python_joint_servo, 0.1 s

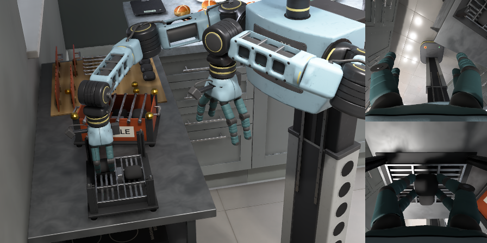R joints 80 33 -86 71 -97 87 -27, 571 -196 93, -1 0 -100, -43 -90 1, 36, tips 19 -26 130, 19 26 131, -19 26 131, -19 -26 131. L joints 111 40 -88 111 -69 98 -16, 397 110 296, 0 0 -100, 0 -100 0, 112, tips 19 66 131, 19 -66 131, -19 -66 131, -19 66 131. Torso joints 791. Base. Camera 1084 951 960, -48 -71 -51, -81 58 -4
right.servo_j([1.399, 0.572, -1.497, 1.238, -1.701, 1.511, -0.464])
right.gripper.move(0.036)
right.move_thumb(0.019, -0.026, 0.130)
right.move_index(0.019, 0.026, 0.131)
right.move_middle(-0.019, 0.026, 0.131)
right.move_ring(-0.019, -0.026, 0.131)
left.servo_j([1.942, 0.692, -1.533, 1.944, -1.203, 1.717, -0.285])
left.gripper.move(0.112)
left.move_thumb(0.019, 0.066, 0.131)
left.move_index(0.019, -0.066, 0.131)
left.move_middle(-0.019, -0.066, 0.131)
left.move_ring(-0.019, 0.066, 0.131)
torso.move(0.791)
base.move(0.000, 0.000, 0.000)

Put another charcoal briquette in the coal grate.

right.servo_j([1.394, 0.573, -1.499, 1.237, -1.708, 1.499, -0.465])
right.gripper.move(0.021)
right.move_thumb(0.019, -0.012, 0.127)
right.move_index(0.019, 0.004, 0.123)
right.move_middle(-0.019, 0.004, 0.123)
right.move_ring(-0.019, -0.004, 0.123)
left.servo_j([1.941, 0.693, -1.533, 1.944, -1.203, 1.717, -0.286])
